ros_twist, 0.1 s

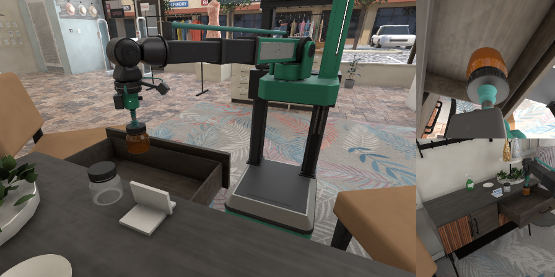R 787 -312 860, 0 0 -100, -81 -58 0, 0. Camera 1231 129 1094, -82 -39 -42, -43 90 -1

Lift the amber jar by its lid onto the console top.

twist: {linear: {x: 0.113, y: -0.028, z: 0.023}, angular: {x: 0.00, y: 0.00, z: 0.00}}
gripper: {position: 0.000}
